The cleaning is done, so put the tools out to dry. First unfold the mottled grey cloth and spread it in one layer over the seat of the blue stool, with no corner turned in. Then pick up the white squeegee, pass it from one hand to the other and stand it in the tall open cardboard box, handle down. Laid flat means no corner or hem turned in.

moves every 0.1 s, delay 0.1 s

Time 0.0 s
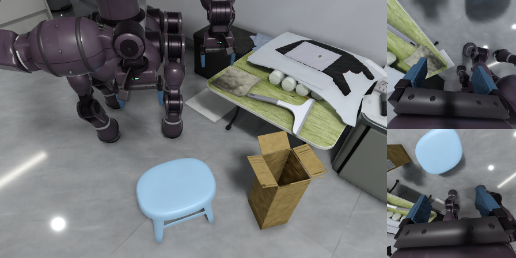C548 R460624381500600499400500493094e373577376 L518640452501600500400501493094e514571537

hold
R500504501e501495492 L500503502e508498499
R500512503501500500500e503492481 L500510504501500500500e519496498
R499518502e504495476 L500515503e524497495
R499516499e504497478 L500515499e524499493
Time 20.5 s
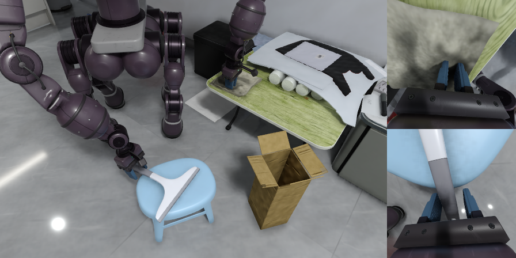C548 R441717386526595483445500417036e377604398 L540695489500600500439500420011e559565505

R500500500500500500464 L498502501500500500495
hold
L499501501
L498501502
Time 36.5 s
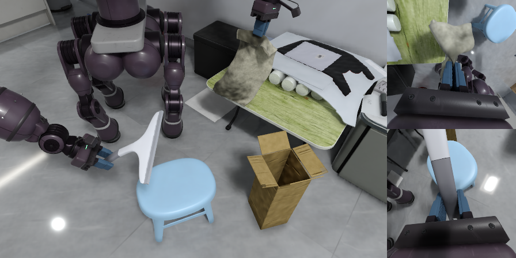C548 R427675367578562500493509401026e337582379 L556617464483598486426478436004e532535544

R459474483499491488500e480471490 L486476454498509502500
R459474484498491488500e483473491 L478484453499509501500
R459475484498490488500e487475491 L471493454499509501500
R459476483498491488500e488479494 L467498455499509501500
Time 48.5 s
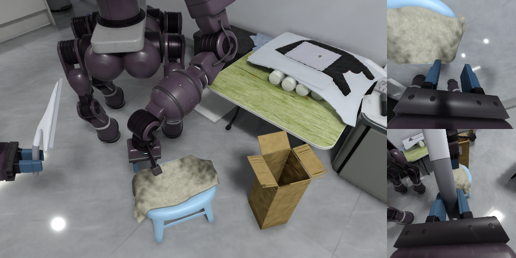C548 R390651353592531523525500403026e321560372 L457676365484599494405483473044e515611432

R507500500500499500500 L538466505495497514500
R517501500500498501500 L538466505495497514500
R528502499499497502500e519500489 L537464505495497514500e542479526
R536502499499496503500e528497483 L536463505495497514505
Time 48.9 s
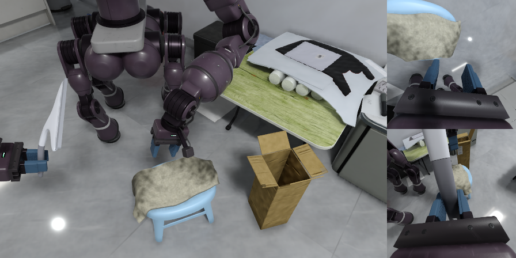C548 R396652353591533526527500404026e325560370 L475659367463592484413460471049e539603447

R542502499499496504500e532498483 L532460504494497516500
R543503499498496504500 L527457504494497517500
R543502499498495504500 L520454503494497517500
R543502499499495504500 L514453503494497517504
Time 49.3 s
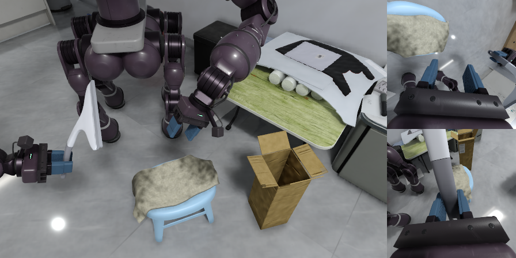C548 R412653352588538530533499405026e336560365 L486643369446581476424441472054e549595456

R543503499499495504500 L506452502494496517500
R543503499498495503500e539501491 L499451501494496518500
R542502499498496503500e541500492 L494453500494497517500
R541502498499496503500 L492456500494497516500
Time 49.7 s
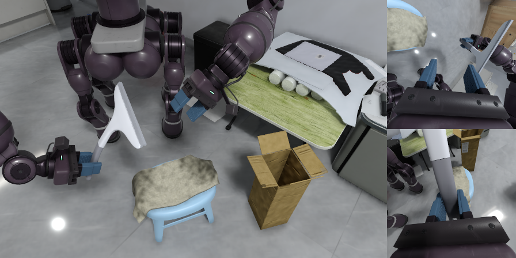C548 R431654352583543536540499408026e351561361 L487622371429562467443422475058e555589465

R534502499499496503500 L492464500495497513500
R525502500499497502500 L494475500496498509500
R514501499499499501500 L496486500498499505500
hold
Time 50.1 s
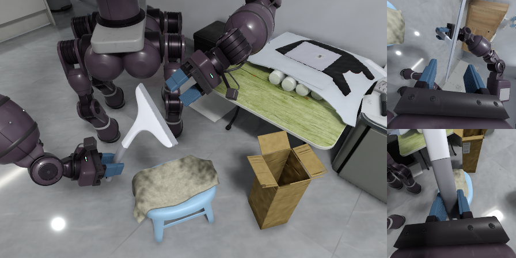C548 R445655352579547539544500410026e367562359 L484608371421548461457412479058e554590469

hold
hold
L492505496500500501497
L484510492500500501492
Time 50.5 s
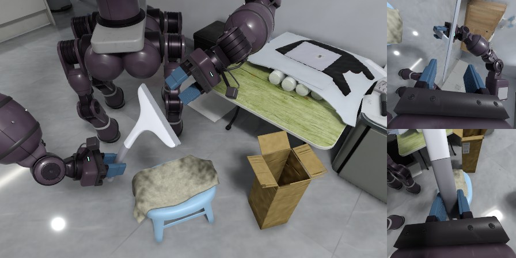C548 R445655351579547539544500410026e366562359 L483609370421547461458412479058e553591469

R500500500 L478515488
L476516487500500500489
L477514489
L481512491
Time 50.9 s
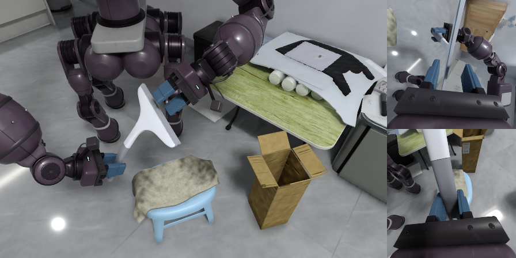C548 R445655351579547539544500410026e367562359 L473615365420547461458412479047e547597462

L484510492
L487508493
L493504496
L497501499500500500497
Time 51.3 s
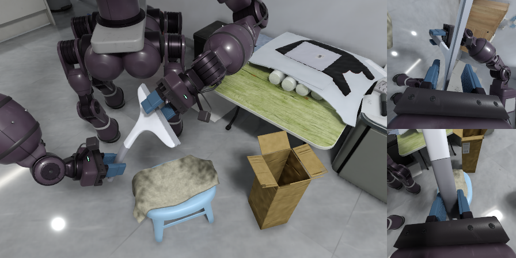C548 R445655351579547539544500410026e367562359 L467619362420547461458412479047e543600459

hold
L500500500500499499460
L501500500500499499460
L500500501500500500464
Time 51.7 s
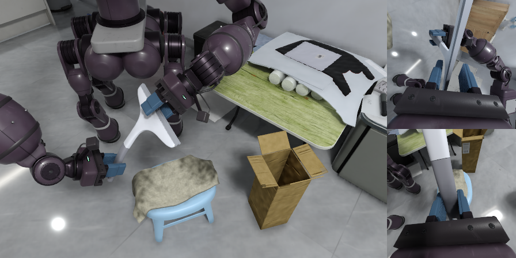C548 R445655351579547539544500410026e366562359 L467619362421547461458412479022e543600459

hold
L500499500
hold
hold
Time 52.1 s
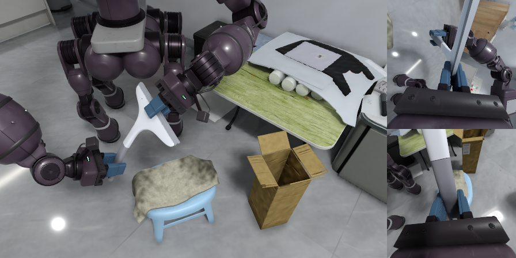C548 R445654351580546539544500410026e367562359 L467619363421547461457412479009e543600459

hold
hold
hold
hold
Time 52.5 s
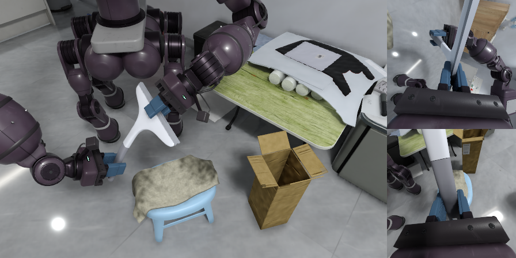C548 R445654351580546539544500410026e367562359 L467619362421547461457412479009e543600459

L501498500
hold
hold
hold
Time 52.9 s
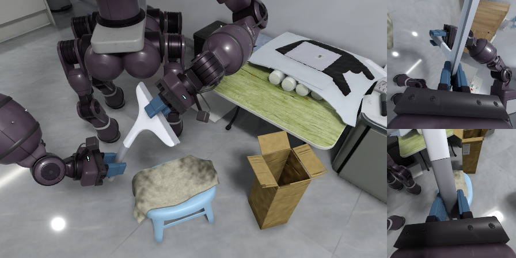C548 R445654351580546539544500410026e367562359 L467619362421548461457412479009e543600458

R499502500499500501510
R499502500499500501504
hold
hold
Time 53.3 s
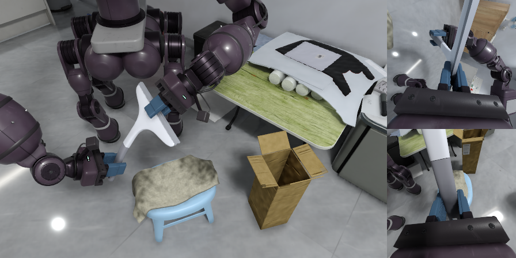C548 R445654351580546539544500410026e367562359 L467619362421548461457412479009e543600458

hold
hold
hold
hold
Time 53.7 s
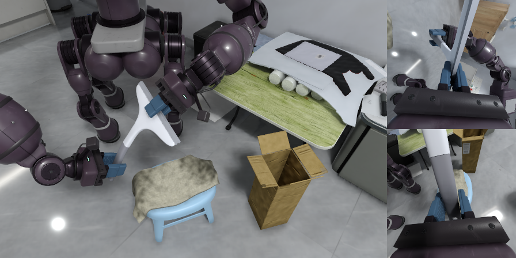C548 R445655351579547539544500410030e367562359 L468618362421547461458412479009e543600459

R500500500500500500530
hold
hold
hold
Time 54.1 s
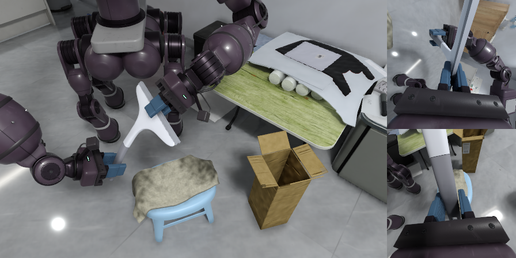C548 R445655351579547539544500410030e367562359 L468619362421547461458412479009e543600459

hold
hold
hold
hold
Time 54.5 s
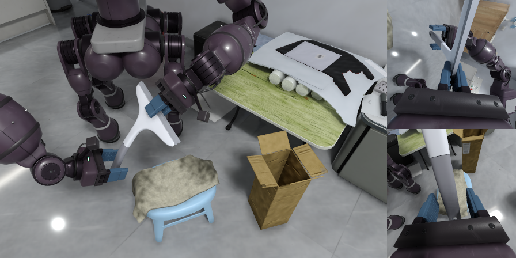C548 R445655351579547539544500410060e367562359 L468619362421547461458412479009e543600459

R496498498
R490494495
R480489490 L503496501500499500500e499501504
R471484487 L509490504501497499500
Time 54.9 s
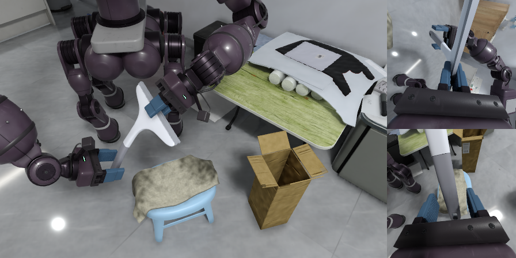C548 R440652349579547539544500410060e363559358 L468618363421547460458412479009e543600459

R464482486 L521485506504494498500
R459482487 L535483506506490496500
R457485489 L544487505507488495500
R459487491 L549493503508486495500
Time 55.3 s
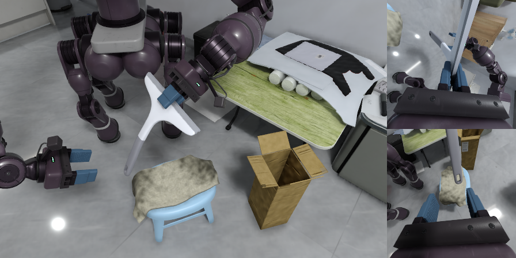C548 R423645344579547539544499410060e351551357 L482612365430555454457416466009e550594465

R467490494 L552497502509485495500
R476493495 L553499501509485494500
R486496498 L552500501509485494500
L553500501509485494500
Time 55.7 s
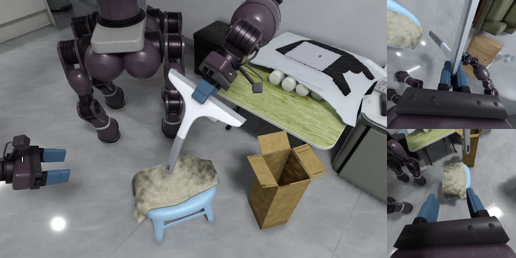C548 R412642341579547539544499410060e344547357 L504611366446566449460426446009e557586472

L553500502509485494500
L553500501509485494500
L553501501509485494500
L553501502509485494500
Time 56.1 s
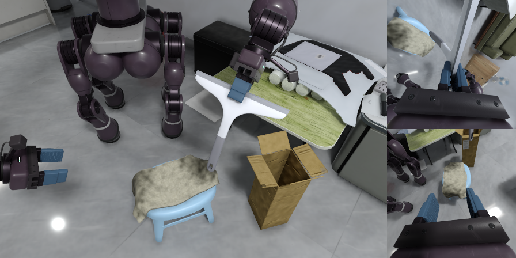C548 R412642342579547539544500410060e344547357 L527611367464577448469438428009e562579476

R500500500 L552501503509485494500
L553501503509485494500
L553501502509485494500
L552501503509485494500
